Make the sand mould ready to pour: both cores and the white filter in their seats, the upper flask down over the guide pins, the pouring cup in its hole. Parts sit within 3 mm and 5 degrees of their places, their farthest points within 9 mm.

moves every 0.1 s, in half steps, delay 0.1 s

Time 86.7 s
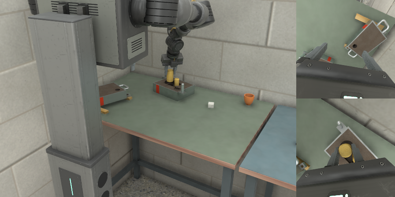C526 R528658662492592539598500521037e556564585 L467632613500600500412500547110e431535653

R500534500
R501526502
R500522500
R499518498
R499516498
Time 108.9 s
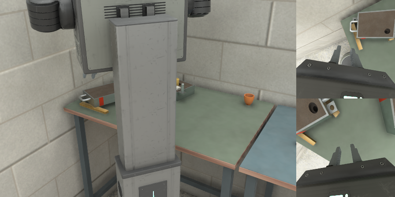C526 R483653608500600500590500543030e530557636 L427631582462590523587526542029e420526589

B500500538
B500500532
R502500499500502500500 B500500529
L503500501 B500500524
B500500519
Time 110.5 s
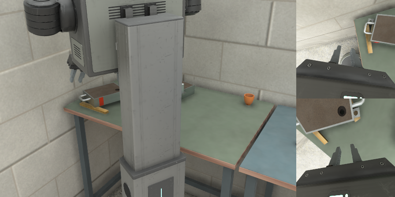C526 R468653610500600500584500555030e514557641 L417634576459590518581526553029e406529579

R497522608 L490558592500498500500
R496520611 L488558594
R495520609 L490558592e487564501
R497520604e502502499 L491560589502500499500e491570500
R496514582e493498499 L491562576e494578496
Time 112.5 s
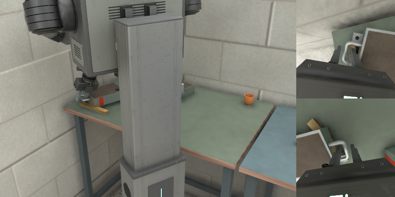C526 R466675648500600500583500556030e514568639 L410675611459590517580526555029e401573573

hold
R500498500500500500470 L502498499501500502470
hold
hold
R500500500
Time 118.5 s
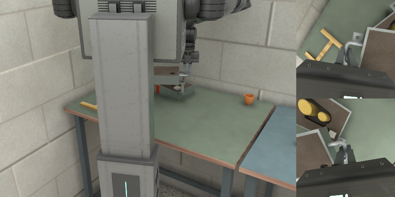C526 R548649625500600500600500491011e598552606 L481648633481590540596526489011e464543634

hold
hold
R498490496 L499492498500498500500
R503490497500510500500 L505492511500504500500
R508490499500516500500 L515492529501510502500
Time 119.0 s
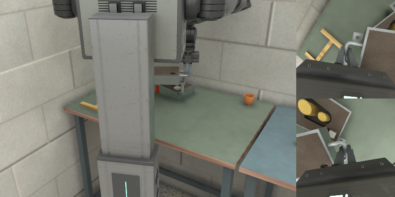C526 R548649625500600500600500490011e599552606 L481648634481590540596526488011e464543634

R515492500500528500500 L527492553503520501500
R520492500500536500500e510500493 L541490576502528499500e464498513
R520490502500544500500e509496496 L550490590502534499500e451510519
R519490503500544500500e514504492 L552490591502536499500e450522515
R514490503500544500500e512508493 L555492587502536499500e468516507
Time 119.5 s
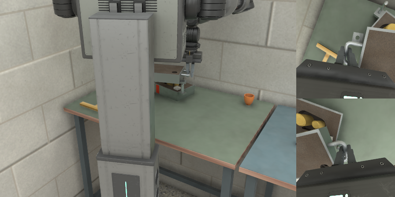C526 R553649625500600500594500465011e602553603 L490648651491590543589526463011e454545637

R512490503500544500500e510504493 L557490586502534499500e485502505
R511492504500544500500e506502498 L562490582502534499500e489514500
R509492505500542500500e502502499 L563490580504534498500e499518498
R505494507500538500500e500502500 L555494566504528498500e511514495
R500498504500530500500e498506501 L542498552504522498500e517510493
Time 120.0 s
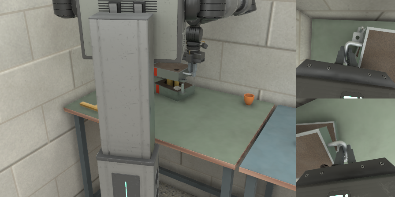C526 R555649628500600500576500435011e604555602 L506649673507590543571526435011e452548638

R500504500498518501500 L522504525502510499500e511510495
R500508496500510500500 L508508508e503512497
R499504494
R499496494 L498494496504496498500
L497490497
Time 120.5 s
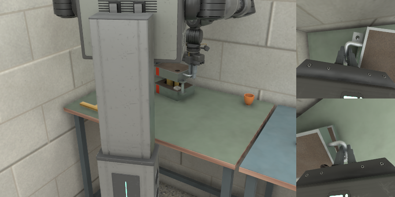C526 R555652629500600500570500428011e603557602 L510652679511590543565526429011e454552637

hold
R499490494498504501500
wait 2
R499494494 L496490495
R499496492501504502500 L495492493
R499502492 L497498493503496501500
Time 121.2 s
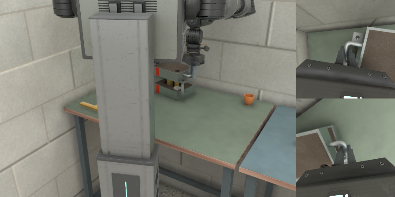C526 R555652629500600500570500429011e603557602 L510652679511590543565526429011e454552637

R500508491 L498502494
R501516493 L498512496
R500522496 L498520496
R500532496 L497530497e496534495
R498532496e491522500 L495532498e493546494
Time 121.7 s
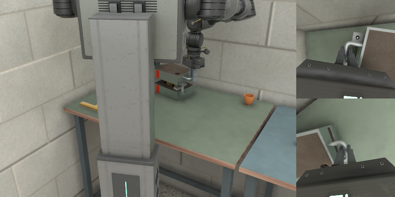C526 R555658628499600501570501428011e603562601 L510657678510590543565527429011e455557636

R500526496e491518500 L497526497e493538494
R499518494e494512501 L497516497e498522494
R499514494e496510500 L497510497e503514497
R500508496e497508499 L497506497e503508497
R500500496e498504501 L497500497e501504497
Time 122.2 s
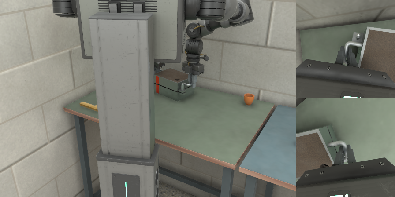C526 R555665628499600500570501428011e601566601 L510665678510590543565527429011e455564634

Le500498500
hold
hold
R500502496502500499519 L497496499504498498519
hold
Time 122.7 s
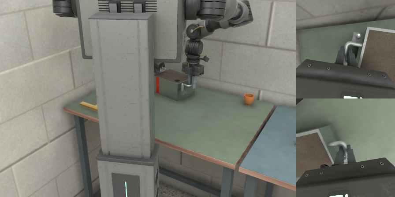C526 R555666628500600500570500429015e601566601 L510665678510590543565527429013e455565634

hold
R498500496500502500500
hold
hold
R500500500
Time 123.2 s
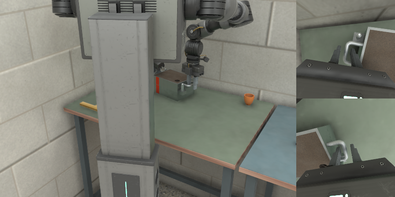C526 R555666628500600501570501428030e601566601 L510665678510589544566527430030e455565634

hold
hold
hold
hold
hold
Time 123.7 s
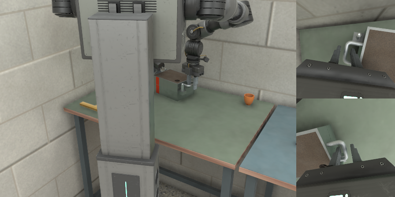C526 R555666628500600501570501428030e601566601 L510665678510589544566527430030e455565634

R503500501
R503500503
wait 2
L500500500
hold
R499492498 L499496498
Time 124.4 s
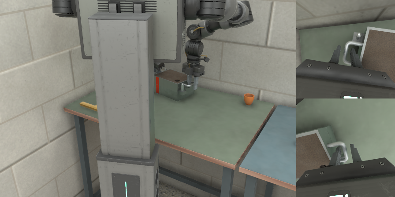C526 R556666628500600501570501428030e601566601 L510665678510589544566527430030e455565634

R499476498 L499486498
R502456499500500500539 L500472500
R504436500500502500500 L498452501
R518436497500506500500 L495440493498500501500
R546458486500516500500e543464479 L487432486494500501500
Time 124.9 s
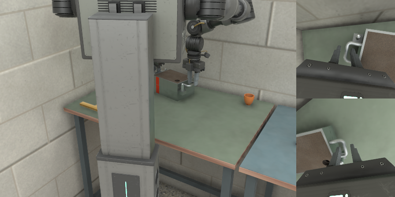C526 R556657628500600501569501428038e605560601 L510658678510589544566527430030e453558636

R578482479498526501500 L477436473480498504500e476438515
R601494476498534501500 L470440461452494510500
R613500473500538500500 L469446454434492513500
R615502470500538500500 L478458459439494511500
R618502471499538498500 L486470473457496507500
